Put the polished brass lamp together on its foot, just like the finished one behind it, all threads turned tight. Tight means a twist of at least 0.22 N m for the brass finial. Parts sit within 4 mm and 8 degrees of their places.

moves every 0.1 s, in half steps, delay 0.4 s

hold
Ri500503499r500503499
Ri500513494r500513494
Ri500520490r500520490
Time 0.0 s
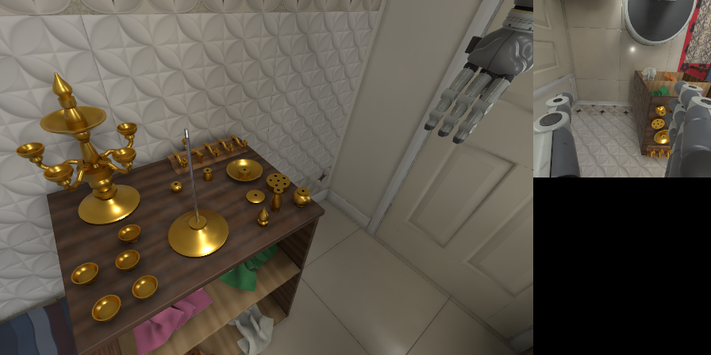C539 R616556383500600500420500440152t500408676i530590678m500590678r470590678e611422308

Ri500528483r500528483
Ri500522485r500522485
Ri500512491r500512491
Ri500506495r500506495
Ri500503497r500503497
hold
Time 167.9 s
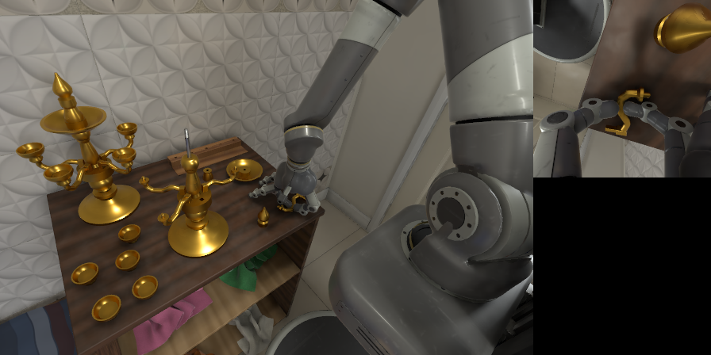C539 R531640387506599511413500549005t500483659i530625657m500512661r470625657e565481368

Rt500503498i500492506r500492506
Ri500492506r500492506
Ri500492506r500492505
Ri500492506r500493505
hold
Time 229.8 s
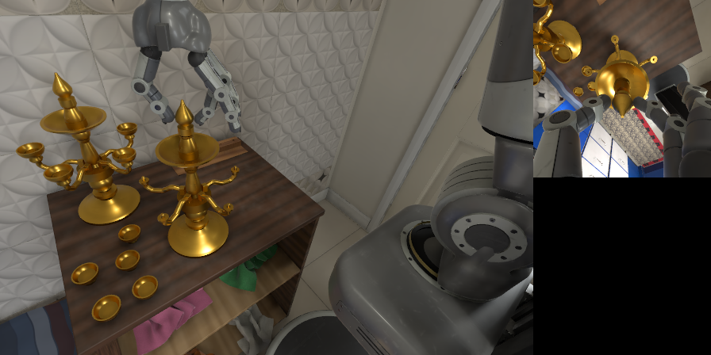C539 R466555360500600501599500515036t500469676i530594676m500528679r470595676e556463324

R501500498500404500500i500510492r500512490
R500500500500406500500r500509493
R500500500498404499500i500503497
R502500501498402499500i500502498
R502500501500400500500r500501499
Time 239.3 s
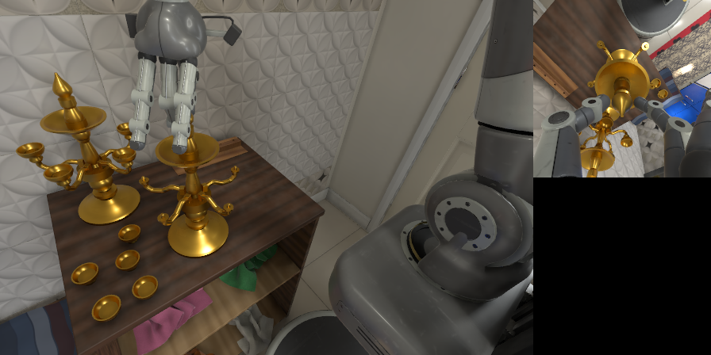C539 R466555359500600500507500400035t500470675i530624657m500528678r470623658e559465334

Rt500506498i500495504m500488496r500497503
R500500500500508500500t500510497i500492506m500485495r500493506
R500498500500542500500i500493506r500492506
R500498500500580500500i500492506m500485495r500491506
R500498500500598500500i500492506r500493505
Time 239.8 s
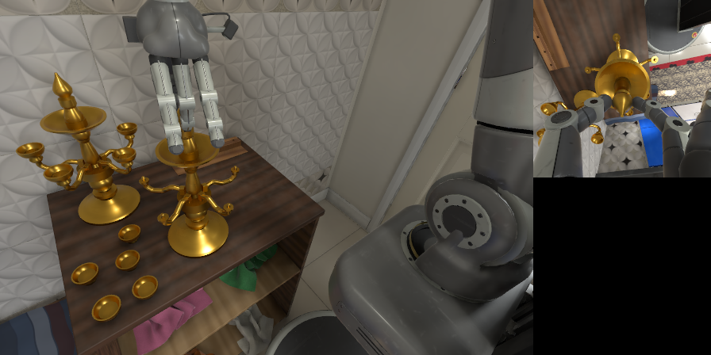C539 R466555359500600500540500408030t500472676i530624658m500525678r470621660e560465336

R500498500500600500500i500492506r500492505
R502498501500600500500t500509497i500492505r500492505
R502498501500600500500
R500498500500600500500i500497502r500494503
R500498500500600500500i500496502r500495502
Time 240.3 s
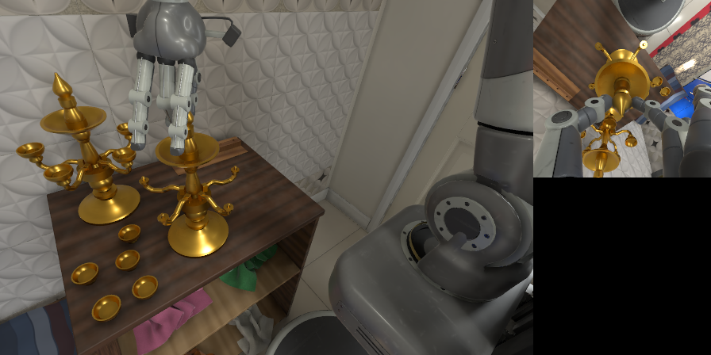C539 R466555359500600500481500402028t500473675i530612667m500524678r470610668e559465334

R500498500500600500500
R500498500499600502500i500497501r500495502
R500498500499600502500i500497502r500495502
R501498498500600500500i500496502
R500498500500600500500
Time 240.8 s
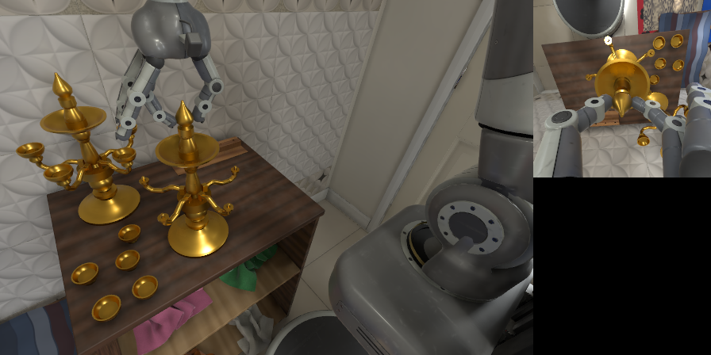C539 R466555360500600500408500460028t500473675i530604673m500524678r470600674e558464331

R500498500500600500500i500499500
R498498499500600500500i500498500
R498498499500596500500
R498498499500594500500i500497501
R498498499500596500500
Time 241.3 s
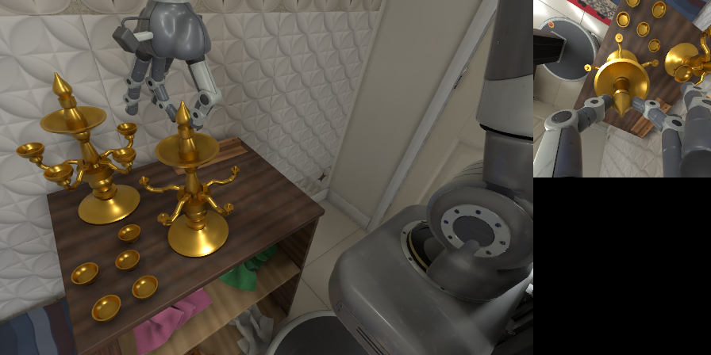C539 R466556360500600500415500552028t500473675i530598675m500524678r470595676e557464329

R498498499502596501500
R498498499502594501500
R498498499500594500500
R497498501500596500500
R497496501500596500500
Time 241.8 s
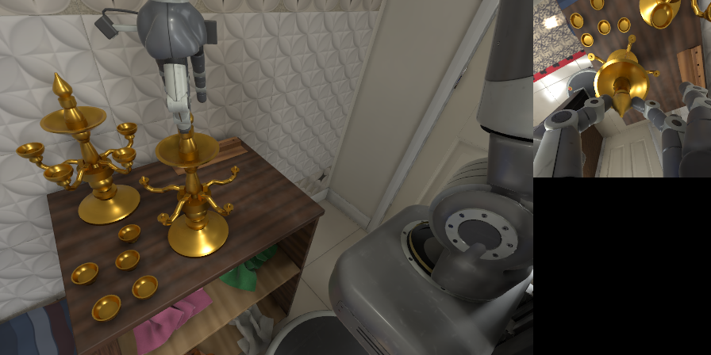C539 R466556359500600500491500600028t500473675i530595676m500524678r470595676e556464327

R497496501500596500500
R497498501502596501500
R499498502502596501500
R499496502500594500500
R499496502500594500500
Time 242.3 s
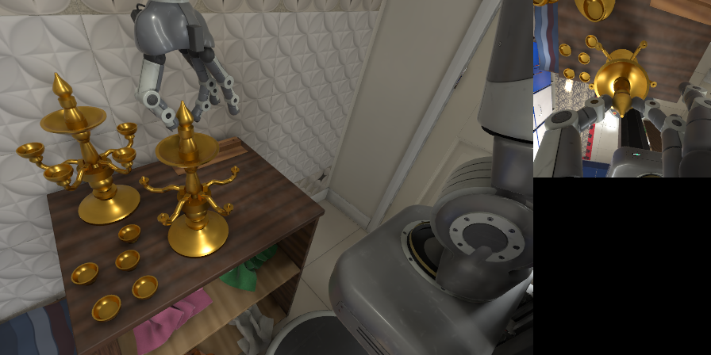C539 R466556359500600500573500568028t500473675i530595676m500524678r470595676e556464325

R499496502502596501500
R499496502502592501500
R499496502500558500500
R499496502500520500500
hold
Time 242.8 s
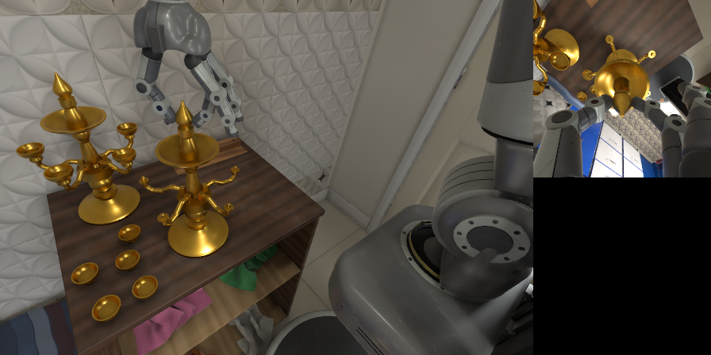C539 R466556359500600500599500483028t500473675i530595676m500524678r470595676e555464323

hold
R499498502t500505499m500492498
R501498503500492500500t500501500m500499500e505500507
R501498503500458500500t500498500m500501500
R501500503500422500500t500497500m500502500
R501500498500404500500t500496500m500503500
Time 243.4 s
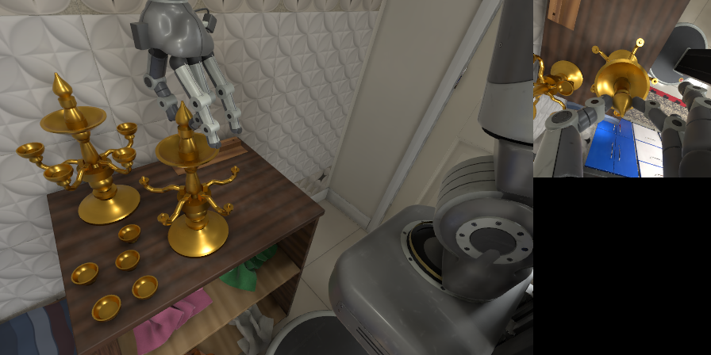C539 R466556359500600500587500450028t500473675i530595676m500525678r470595676e555464323

R501500498500400500500
R500500500500402500500i500507497m500503500r500507497
R500500500500402500500i500518490r500516491
R500500500498402499500i500520488m500501499r500517491
R500500500498402499500i500518488r500516490
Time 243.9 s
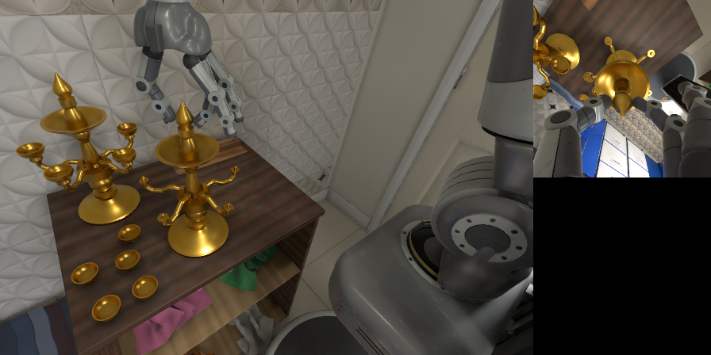C539 R466555359500600500600500497034t500470676i530595676m500528679r470595676e556464324

R500500500500402500500t500499500i500513490r500514490
R500500500500404500500i500509493r500511491
R501500498500404500500r500508493
R502500501500402500500i500503498
R502500501500402500500
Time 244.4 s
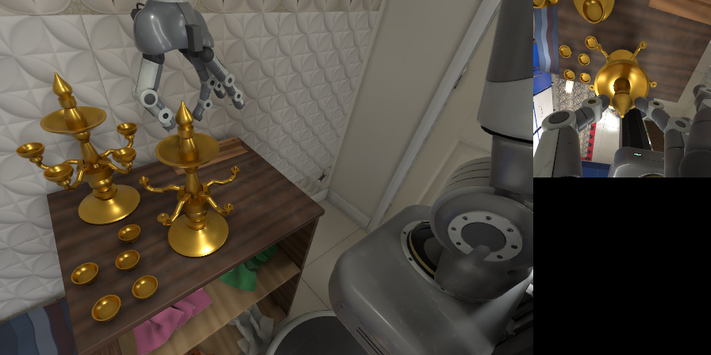C539 R466555359500600500560500580038t500468676i530615665m500530678r470612667e556464326

R502500501500402500500
R500500500498402499500r500501500
R500500500498404499500i500501499
R500500500500404500500
R500498500500402500500e505502512
